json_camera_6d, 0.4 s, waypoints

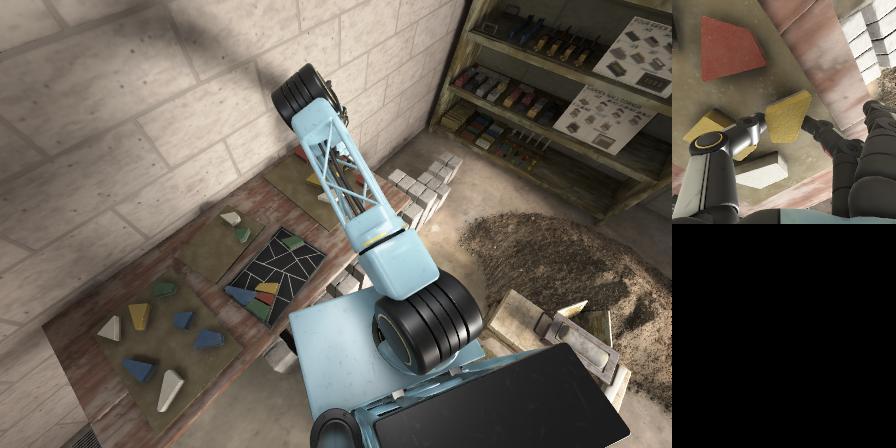R 9 -262 1284, 5 51 86, 99 -13 1, 41, tips 0 -33 176, 30 108 169, 0 31 178, -30 108 170. Base. Camera 1023, 0 -52 -85
{"arm": {"position": [0.009, -0.262, 1.284], "rotation": [-0.116, -0.850, 0.515, 0.992, -0.126, 0.015], "gripper": 0.041, "thumb": [0.000, -0.033, 0.176], "index": [0.030, 0.108, 0.169], "middle": [0.000, 0.031, 0.178], "ring": [-0.030, 0.108, 0.170]}, "base": [0.000, 0.000, 0.000]}

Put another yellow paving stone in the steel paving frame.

{"arm": {"position": [-0.010, -0.247, 1.228], "rotation": [-0.352, -0.800, 0.486, 0.935, -0.329, 0.136], "gripper": 0.026, "thumb": [0.000, -0.018, 0.172], "index": [0.030, 0.096, 0.176], "middle": [0.000, 0.007, 0.170], "ring": [-0.030, 0.099, 0.175]}, "base": [0.000, 0.000, 0.000]}
